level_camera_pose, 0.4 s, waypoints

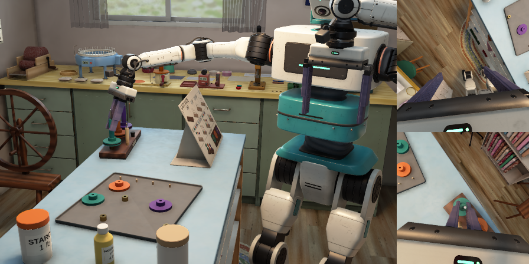R -329 551 1678, -31 92 -23, -62 -1 79, 18. L 333 319 1093, 0 100 0, -81 0 59, 128. Base. Camera 1419, 0 32 95, 100 -1 0
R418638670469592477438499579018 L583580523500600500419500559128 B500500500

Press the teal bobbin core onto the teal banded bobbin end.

R419643670471593479443501582000 L582580523500600500419500559128
